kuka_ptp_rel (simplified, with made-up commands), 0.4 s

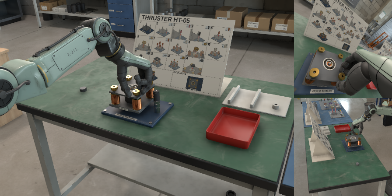R joints -14 6 95 -15 -66 25, 611 97 111, 0 0 -100, 99 -17 0, 30, tips 19 31 149, 31 80 150, 8 81 150, -13 48 80. Torso joints 824. Base. Camera 18 -589 565, 60 64 -47, 71 -71 -5

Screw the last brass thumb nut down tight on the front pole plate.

PTP_REL {A1 7.29, A2 0.44, A3 -0.55, A4 20.53, A5 2.00, A6 -34.26}
GRIP(30.2)
